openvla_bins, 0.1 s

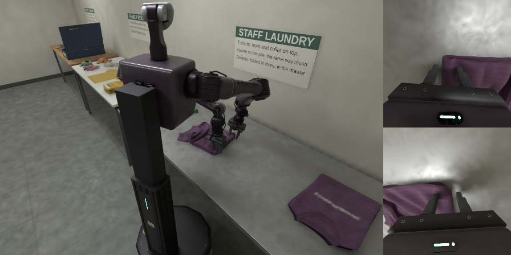R 286 55 1497, -12 76 64, 75 49 -44, 46. L 158 143 1376, 4 84 54, -72 -35 60, 45. Base. Camera 1693, -4 -84 -54

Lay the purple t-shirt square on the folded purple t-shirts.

129 131 129 128 128 128 107 128 131 130 128 128 128 105 128 128 128
